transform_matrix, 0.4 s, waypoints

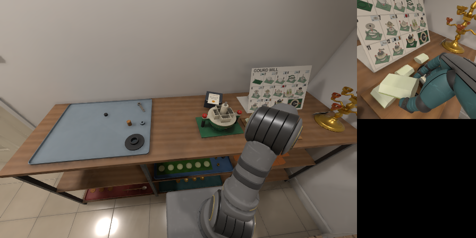R 461 -373 133, 53 12 -84, 27 -96 3, 26, tips 13 12 104, 12 65 105, 6 37 56. Base. Head -6 47. Camera 18 150 661, 68 -7 -73, -10 -99 0
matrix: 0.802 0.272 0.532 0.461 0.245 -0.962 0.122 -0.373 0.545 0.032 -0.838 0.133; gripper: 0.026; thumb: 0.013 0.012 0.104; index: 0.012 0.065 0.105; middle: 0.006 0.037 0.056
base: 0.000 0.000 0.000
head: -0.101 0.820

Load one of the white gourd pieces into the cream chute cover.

matrix: 0.751 0.616 0.239 0.514 0.597 -0.787 0.152 -0.348 0.282 0.028 -0.959 0.193; gripper: 0.013; thumb: 0.014 0.018 0.104; index: 0.013 0.059 0.105
base: -0.001 0.001 0.000
head: -0.103 0.820
